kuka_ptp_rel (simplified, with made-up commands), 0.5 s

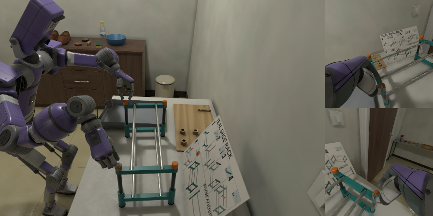R joints 96 50 -31 81 30 -96 80, 648 -443 255, 37 16 -92, 36 -93 -2, 10, tips 16 29 124, 16 66 125, 7 43 74, -10 40 66. L joints 108 23 -58 105 50 -91 81, 572 -24 256, 5 -38 -92, -99 -10 -1, 9, tips 15 -31 124, 15 -66 125, 7 -44 74, -10 -40 66. Torso joints 364. Base. Camera 834 -947 830, -7 83 -56, 99 11 4

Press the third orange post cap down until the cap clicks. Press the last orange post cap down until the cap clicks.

R: PTP_REL {A1 -0.60, A2 0.05, A3 0.03, A4 0.14, A5 -0.05, A6 0.34, A7 0.24}
R: GRIP(0.0)
R: SET_thumb({thumb_x -0.8, thumb_y 5.9, thumb_z 0.0})
R: SET_index({index_x 0.1, index_y -5.1, index_z 0.1})
L: PTP_REL {A1 0.07, A2 0.48, A3 -1.05, A4 0.16, A5 0.11, A6 0.92, A7 0.55}
L: GRIP(0.5)
L: SET_thumb({thumb_x 0.2, thumb_y -5.6, thumb_z 0.2})
L: SET_index({index_x 1.5, index_y 5.3, index_z 0.1})
SET_torso({t1 1.3})
